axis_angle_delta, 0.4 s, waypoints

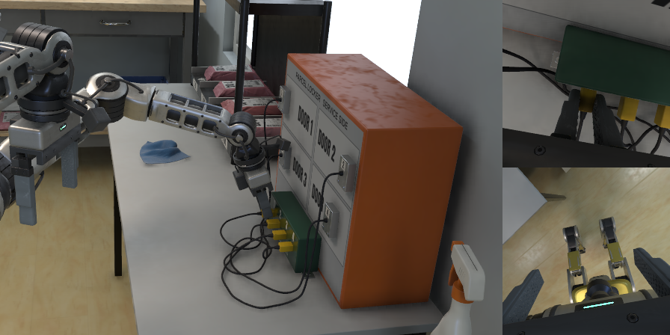R 279 -9 330, 0 0 -100, 0 -100 0, 110. L 482 590 53, 30 15 -94, 45 -89 0, 17. Base. Camera 720 -813 782, -18 90 -40, 97 22 7

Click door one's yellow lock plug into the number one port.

right position: 0.0 0.0 0.0
left position: -0.2 0.0 0.0; rotation: 0.13 -0.66 0.74 1.2; gripper: 4.4
base: 0.0 0.0 0.0
